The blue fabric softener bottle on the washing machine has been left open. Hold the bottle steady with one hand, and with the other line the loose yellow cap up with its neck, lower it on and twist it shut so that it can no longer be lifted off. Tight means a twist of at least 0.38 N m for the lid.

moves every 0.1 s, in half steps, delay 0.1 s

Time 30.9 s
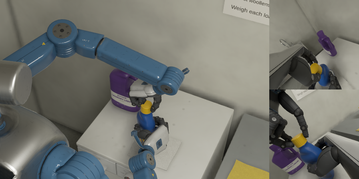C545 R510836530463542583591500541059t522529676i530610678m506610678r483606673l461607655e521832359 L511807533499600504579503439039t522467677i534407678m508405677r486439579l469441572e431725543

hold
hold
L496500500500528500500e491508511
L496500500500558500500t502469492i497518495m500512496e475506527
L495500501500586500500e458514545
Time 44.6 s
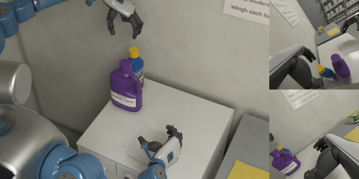C545 R520825506464542583592500540108t521502677i530631678m505631678r483631672l461632653e525808332 L484781625503600496403503524085t521487677i533380678m509381678r486444592l470444584e365729579

Le517496498
hold
hold
hold
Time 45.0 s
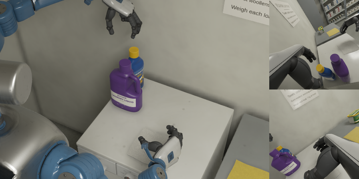C545 R521825506464542583592500540108t521502677i530631678m505631678r483631672l461632653e525808332 L484781625502600495403503524085t521487677i533380678m509380678r486443593l470445584e363727579

hold
hold
hold
hold
hold
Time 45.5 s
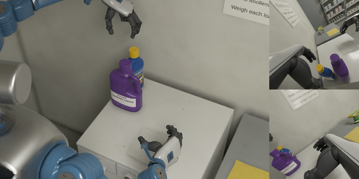C545 R520825506464542583592500540108t521502677i530631678m505631678r483631672l461632653e525808332 L484781625502600495403503524085t521487677i533380678m509380678r486443593l470445584e363727579

hold
hold
hold
hold
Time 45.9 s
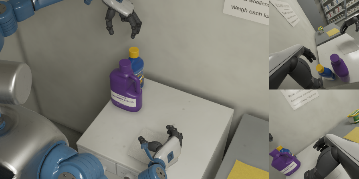C545 R520825506464542583592500540108t521502677i530631678m505631678r483631672l461632653e525808332 L484781625502600495403503524085t521487677i533380678m509380678r486443593l470445584e363727579

hold
hold
hold
hold
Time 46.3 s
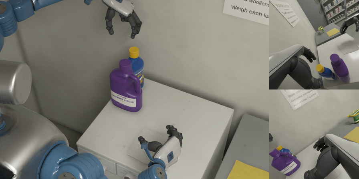C545 R520825506464542583592500540108t521502677i530631678m505631678r483631672l461632653e525808332 L484781625502600495403503524085t521487677i533380678m509380678r486443593l470445584e363727579

done
